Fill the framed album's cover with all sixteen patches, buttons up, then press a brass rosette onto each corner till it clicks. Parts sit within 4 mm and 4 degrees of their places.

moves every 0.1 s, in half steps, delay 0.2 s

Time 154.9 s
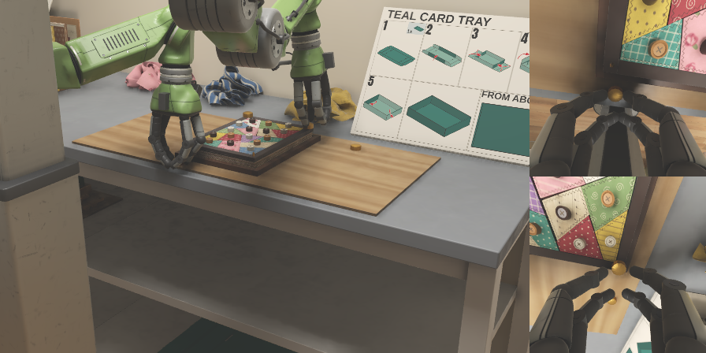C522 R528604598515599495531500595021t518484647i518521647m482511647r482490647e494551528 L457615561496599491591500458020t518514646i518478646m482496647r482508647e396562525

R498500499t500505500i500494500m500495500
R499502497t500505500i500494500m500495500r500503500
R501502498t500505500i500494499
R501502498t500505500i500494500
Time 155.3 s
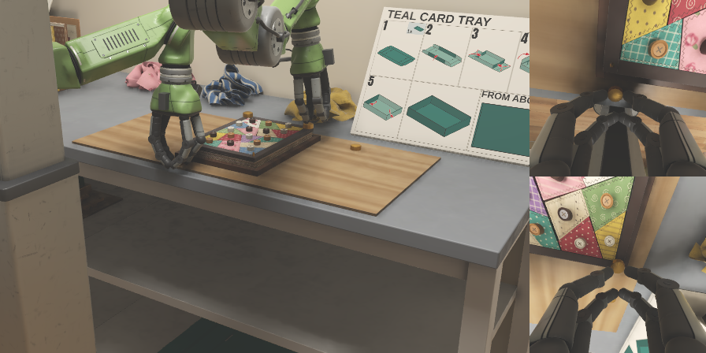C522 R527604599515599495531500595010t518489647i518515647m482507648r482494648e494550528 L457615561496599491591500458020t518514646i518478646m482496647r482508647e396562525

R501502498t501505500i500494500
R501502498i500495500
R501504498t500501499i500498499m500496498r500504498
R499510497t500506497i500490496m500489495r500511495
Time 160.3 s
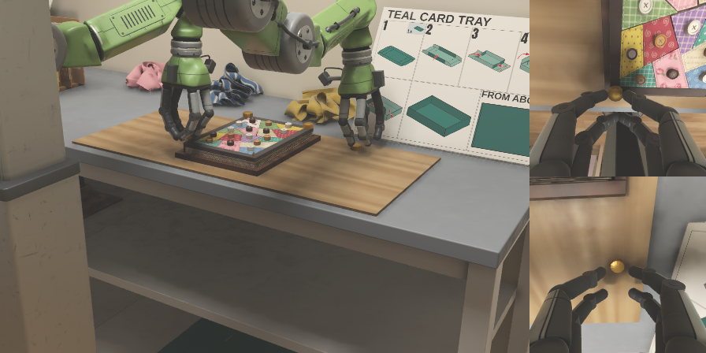C522 R552613585513599491554501584030t518477647i518523647m482524647r482477646e506552523 L461605572495600492585500447019t518514646i518479646m482496647r482508647e403555531

Rt500505500i500495500m500495500r500504500
Rt500505500i500495500m500495500r500504500
Rt500505500i500494500m500495500r500504500
Rt499500500i500497499m500494500r500504500
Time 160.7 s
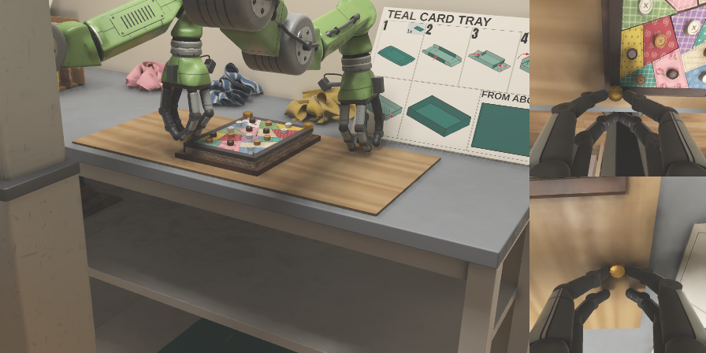C522 R552615585513599491554500584021t518483647i518520647m482518647r482481646e506552523 L461605572495600492585500447019t518514646i518479646m482496647r482508647e403555531

R497502496t500499500i500498499m500494500r500504500
Rm500494500r500504500 L498500499
Rm500494500r500504501
Ri500499500m500494500r500504501 L498504499
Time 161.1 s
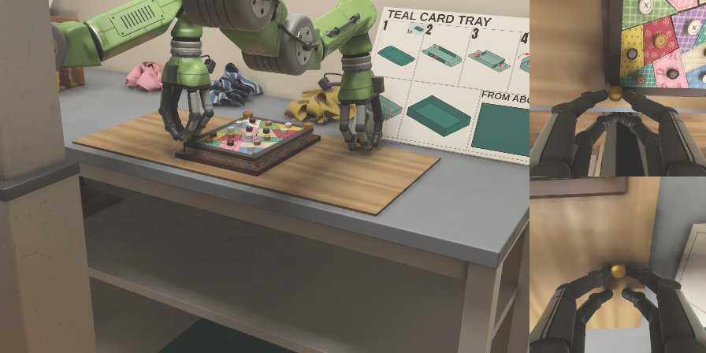C522 R552615585513599491554500584020t518483647i518520647m482511647r482486646e506552523 L461605572495599492585500447019t518514646i518479646m482496647r482508647e403555531

Rm500495500r500505500 L498506499
Rr500506500 L499506497
Rt500502499i500497499m500498499r500503499 L499506497
Rt500503499i500495499m500496498r500504498 L498506499
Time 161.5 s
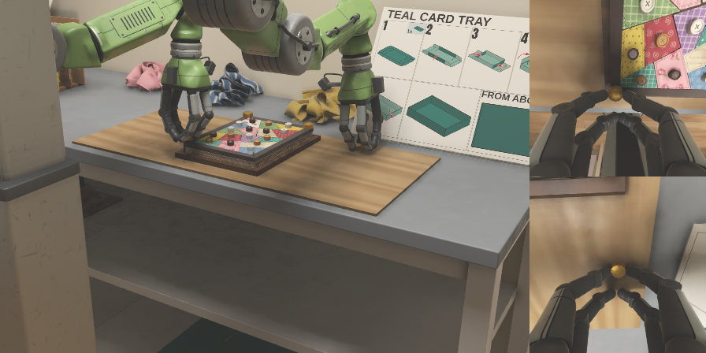C522 R552615585513599491554500584021t518483647i518520647m482505647r482491647e506552523 L461606572495599491585500447019t518514646i518479646m482496647r482508647e403556531

Rt500504499 L498504499
hold
hold
Rt500502499
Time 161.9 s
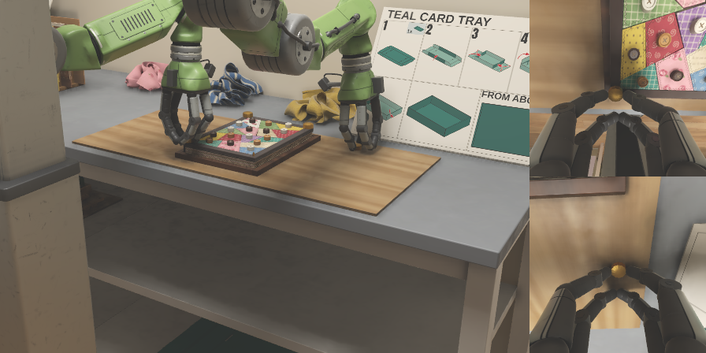C522 R552615585513599491554500584019t518485646i518520647m482505647r482492647e506552523 L461607572495600492585500447019t518514646i518479646m482496647r482508647e403556531

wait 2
L498502499t500499500i500501500m500502499r500498499
Lt501500500i500501500m500501500r500499500
Lt500501500i500499500m500499500r500501500
Lt500502500i500498500m500498500r500502500
L498498499t500503500i500497500m500497500r500503500
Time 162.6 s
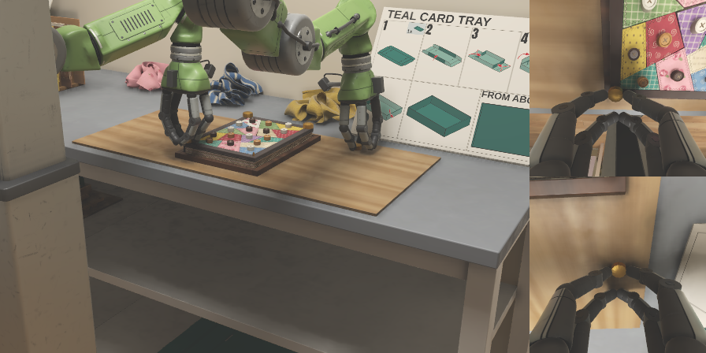C522 R552615585513599491554500584019t518485646i518520647m482505647r482492647e506552523 L461607572495600492585500447021t519515646i518478647m482495647r482509647e403556531

L501492498t500503500i500497500m500497500r500503500
L501486498t500506500i500494500m500490500r500510500
L498482499t500497500i500503500m500503499r500497500
L496486500i500505500
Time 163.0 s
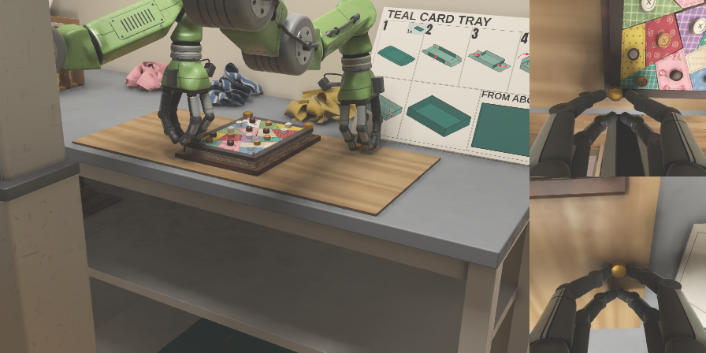C522 R552615585513599491554500584019t518485646i518519647m482505647r482492647e506552523 L461606572495600492585500447030t519520646i518474647m482489647r482515647e403556531

L493490501t500495500i500505500m500506500r500495500
Lt500495500i500505500m500504500r500494500
L497500501t500495500i500505500r500494500
Lt500495500i500505500
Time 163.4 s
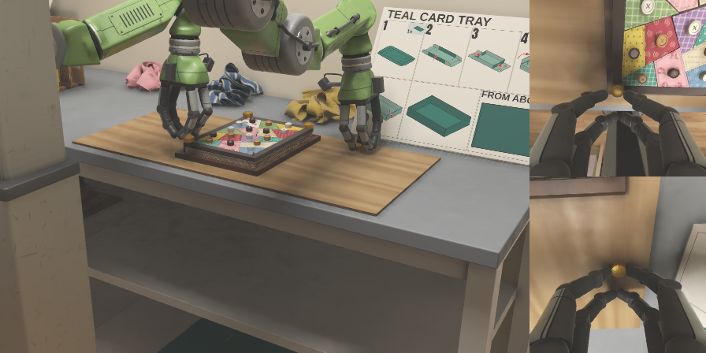C522 R552615585513599491554500584019t518485646i518520647m482505647r482492647e506552523 L460604572495600491585500447019t519514646i518479647m482495647r482510647e403554531

L498502499t500495500i500505500
L499502497t500495500i500505500
L499502497t500495500i500505500
Li500505500
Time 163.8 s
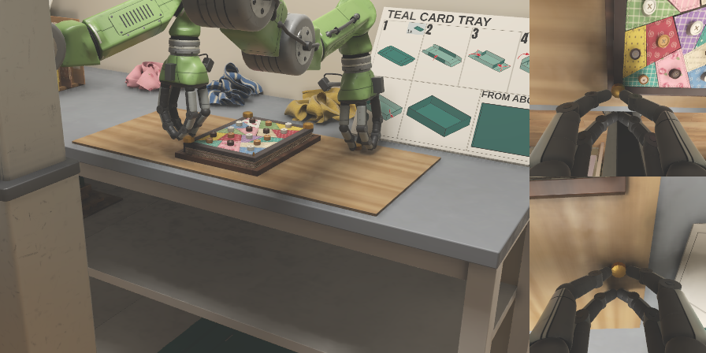C522 R552615585513599491554500584019t518485646i518519647m482505647r482492647e506552523 L460605572495600492585500447005t519507647i518486647m482494648r482507648e403555531

L498504499i500505500
L498510499i500505500
L498514499i500506500
L496522498
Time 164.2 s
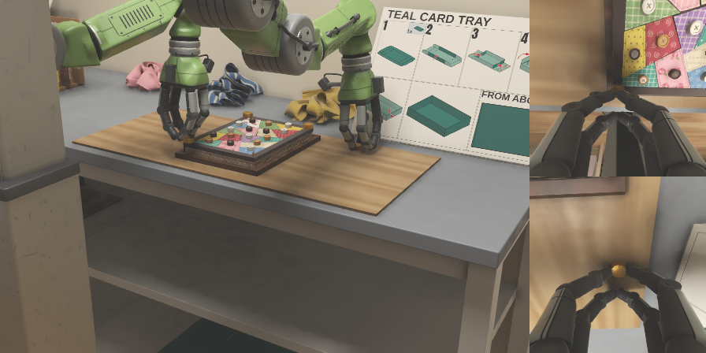C522 R552615585513599491554500584019t518485646i518520647m482505647r482492647e506552523 L460605572495600492585500447000t518505647i518489647m482494648r482507648e403555531

L496528498t500499500i500504500
L496536498t500491496i500513494m500514493r500485493
L496542498t500483491i500525487m500526485r500473485
L496544500t500477487i500533481m500533478r500466478
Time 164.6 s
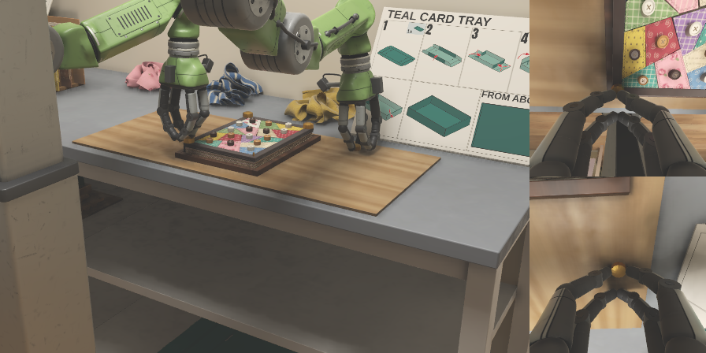C522 R551615584513599491554500584018t518484646i518519647m482505647r482492647e506552523 L460605572497600494585499447000t518505646i518489646m482495647r482506647e403556531

Ri500495498 L496546500i500534481
Lt501479488
Li500532484
hold
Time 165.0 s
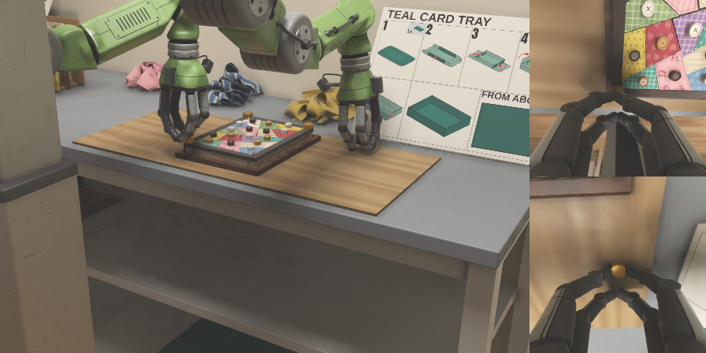C522 R551615584513599491554500584018t518484646i518518647m482505647r482492647e506552523 L460606573497600495585500448000t518500643i518490644m482495647r482505647e403557530

hold
L495534497
L495524497t501484491
L495514497
